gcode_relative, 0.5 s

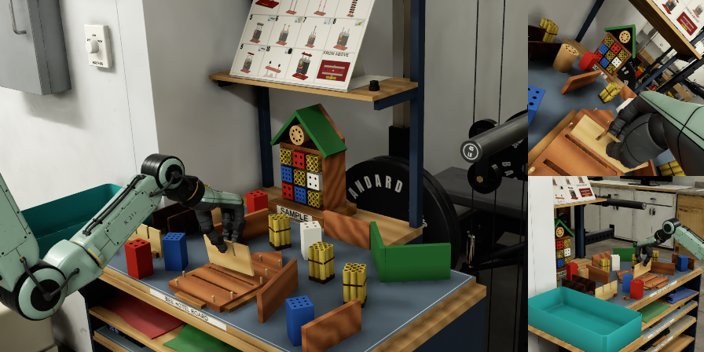R 646 116 818, 15 -6 -99, 97 20 14, 1, tips 20 45 148, 31 66 150, 9 65 150, -14 51 67. Base. Camera -96 -1188 1473, 52 79 -32, 82 -56 -6

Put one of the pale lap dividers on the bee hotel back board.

G91 G1 X-3.9 Y-0.9 Z-15.8 A-0.7 B-1.4 C0.9 S0.0
